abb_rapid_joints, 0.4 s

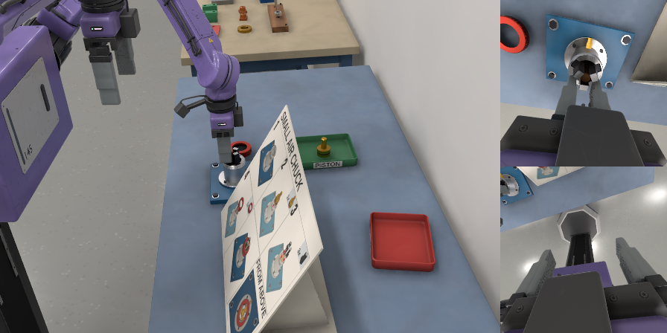R joints 153 37 72 107 101 122 -157, 342 -107 422, 0 0 -100, 0 -100 0, 94. L joints 139 19 23 112 -33 -50 63, 460 183 89, -1 0 -100, 11 -99 0, 23. Torso joints 774. Base. Camera 626 -940 835, -8 82 -57, 100 6 -5
T_ROB_R: MoveAbsJ [153.0,36.8,72.1,106.5,100.6,122.3,-156.5], vmax, fine, tool0;
T_ROB_R: g_MoveTo 94.0;
T_ROB_L: MoveAbsJ [139.1,19.5,22.6,112.3,-32.8,-49.6,62.6], vmax, fine, tool0;
T_ROB_L: g_MoveTo 22.8;
Set_torso [773.9];
Set_base [0.0,0.0,0.0];

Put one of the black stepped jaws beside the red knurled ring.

T_ROB_L: MoveAbsJ [139.1,19.5,22.5,112.4,-33.0,-49.3,62.5], vmax, fine, tool0;
T_ROB_L: g_MoveTo 0.0;
Set_base [0.1,0.0,0.0];
